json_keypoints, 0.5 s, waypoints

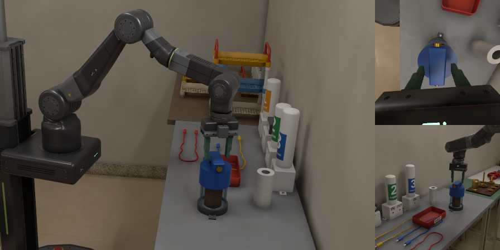R 680 -156 1038, 0 0 -100, 89 46 0, 58. Camera 899 -1628 1743, -20 90 -38, 97 24 6
{"arm": {"points": [680.3, -156.5, 1157.9, 645.5, -174.5, 1038.0, 714.3, -138.4, 1037.8]}}

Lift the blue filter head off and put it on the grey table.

{"arm": {"points": [680.6, -156.9, 1134.7, 643.7, -170.4, 1014.9, 716.3, -143.1, 1014.6]}}
